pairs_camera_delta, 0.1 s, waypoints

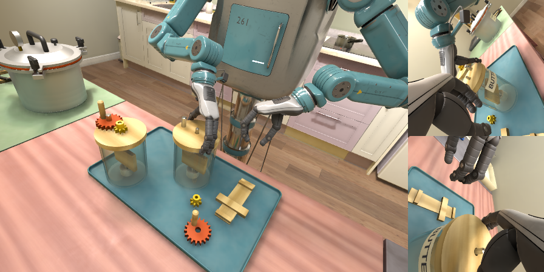R -18 -2 596, -37 79 49, 34 61 -72, 96, tips 16 -26 116, 22 116 118, 4 115 121. L 140 6 586, -31 86 40, 95 31 6, 31, tips 15 -24 124, 21 -70 125, 4 -70 125. Base. Camera 532, 11 -79 -60

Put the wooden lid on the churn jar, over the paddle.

R: position x=-1 y=+5 z=+3 thumb thumb_x=+1 thumb_y=+0 thumb_z=+0 index index_x=+0 index_y=+0 index_z=+1 middle middle_x=+0 middle_y=+0 middle_z=+1 | L: position x=+0 y=+0 z=+0 rotation rx=+0.1 ry=+0.0 rz=+0.4 grip=+1 thumb thumb_x=+0 thumb_y=+0 thumb_z=+0 index index_x=+0 index_y=+0 index_z=+0 middle middle_x=+0 middle_y=+0 middle_z=+1 | base forward=+0 left=+0 turn_left=+0.0
